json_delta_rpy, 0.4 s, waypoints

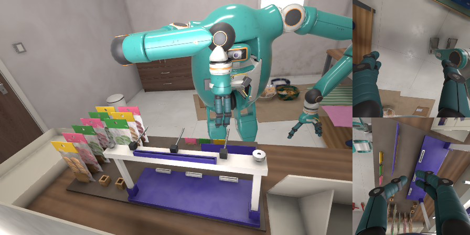R 441 -141 982, 11 -7 -99, 99 2 11, 16, tips 0 -17 145, 12 17 147, -12 16 147. L 117 364 589, 0 0 -100, -1 -100 0, 126, tips 0 75 145, 12 -74 147, -12 -74 147. Base. Camera 909 -218 1298, -85 -10 -52, -1 98 -18

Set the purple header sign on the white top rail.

{"right": {"position": {"x": -37.3, "y": 87.8, "z": -111.0}, "rotation": {"roll": 4.0, "pitch": 3.4, "yaw": -16.5}, "thumb": {"thumb_x": 0.0, "thumb_y": -0.3, "thumb_z": 0.1}, "index": {"index_x": 0.0, "index_y": -0.1, "index_z": 0.0}, "middle": {"middle_x": 0.0, "middle_y": -0.1, "middle_z": 0.0}}, "left": {"position": {"x": 0.0, "y": 0.0, "z": 0.1}}}
